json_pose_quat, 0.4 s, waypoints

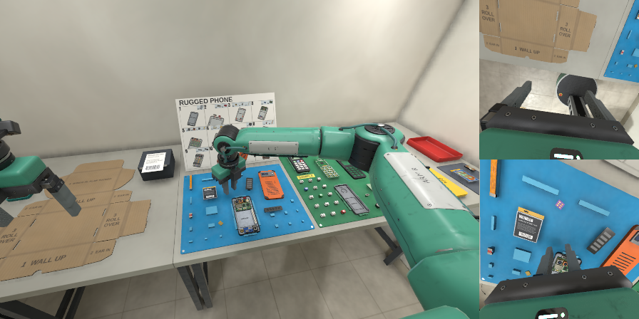R 608 -73 38, 0 0 -100, 51 -86 0, 25. L 432 324 236, 0 0 -100, 0 -100 0, 110. Base. Camera 140 -15 550, 77 -15 -62, -19 -98 0
{"right": {"position": [0.608, -0.073, 0.038], "rotation": [0.000, 0.965, 0.263, -0.001], "gripper": 0.025}, "left": {"position": [0.432, 0.324, 0.236], "rotation": [0.000, 1.000, 0.000, -0.001], "gripper": 0.110}, "base": [0.000, 0.000, 0.000]}

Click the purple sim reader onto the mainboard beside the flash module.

{"right": {"position": [0.671, -0.051, 0.034], "rotation": [-0.001, 0.854, 0.520, 0.000]}}
